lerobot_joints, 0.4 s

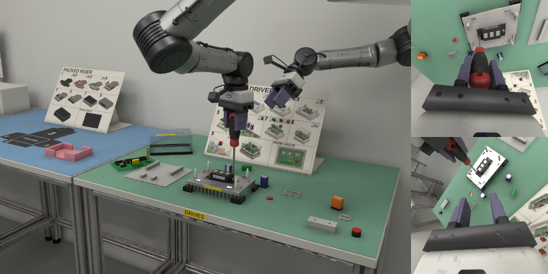R joints 36 32 -68 95 -99 50 -34, 428 -25 1107, -6 72 -69, 96 -14 -23, 42. L joints 39 37 -78 105 47 -81 -14, 389 149 1063, -1 -1 -100, 99 16 -1, 33. Torso joints 689. Base. Camera -543 782 1349, 83 -48 -28, -49 -87 1
{"right_j1.pos": 36.2, "right_j2.pos": 31.8, "right_j3.pos": -68.3, "right_j4.pos": 95.4, "right_j5.pos": -99.5, "right_j6.pos": 50.0, "right_j7.pos": -34.1, "right_grip.pos": 44, "left_j1.pos": 39.3, "left_j2.pos": 37.0, "left_j3.pos": -78.0, "left_j4.pos": 105.2, "left_j5.pos": 47.3, "left_j6.pos": -81.2, "left_j7.pos": -13.7, "left_grip.pos": 35, "t1.pos": 689.1, "forward.pos": 0.0, "left.pos": 0.0, "turn_left.pos": 0.0}

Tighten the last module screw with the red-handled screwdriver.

{"right_j1.pos": 36.2, "right_j2.pos": 31.9, "right_j3.pos": -68.3, "right_j4.pos": 95.4, "right_j5.pos": -99.4, "right_j6.pos": 50.0, "right_j7.pos": -34.2, "right_grip.pos": 44, "left_j1.pos": 48.3, "left_j2.pos": 37.5, "left_j3.pos": -90.5, "left_j4.pos": 105.0, "left_j5.pos": 50.9, "left_j6.pos": -74.9, "left_j7.pos": -61.0, "left_grip.pos": 21, "t1.pos": 689.6, "forward.pos": 0.1, "left.pos": 0.0, "turn_left.pos": 0.0}
